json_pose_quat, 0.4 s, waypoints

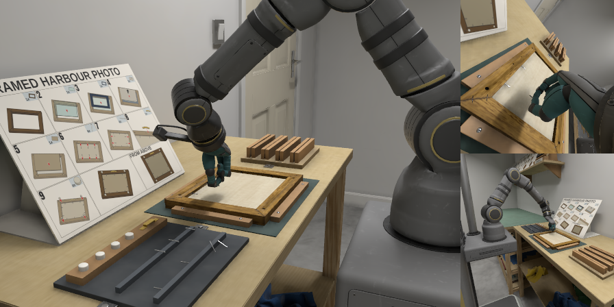R 459 -50 40, -2 1 -100, -7 -100 -1, 0, tips 15 34 91, 17 44 92, 5 38 54. Base. Camera 88 725 352, 39 -88 -27, -91 -40 0
{"arm": {"position": [0.459, -0.050, 0.040], "rotation": [0.003, -0.999, 0.033, 0.008], "gripper": 0.000, "thumb": [0.015, 0.034, 0.091], "index": [0.017, 0.044, 0.092], "middle": [0.005, 0.038, 0.054]}, "base": [0.000, 0.000, 0.000]}

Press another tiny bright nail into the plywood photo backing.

{"arm": {"position": [0.489, -0.159, 0.039], "rotation": [0.001, -0.999, 0.044, 0.005], "thumb": [0.016, 0.038, 0.088], "index": [0.017, 0.040, 0.089]}}
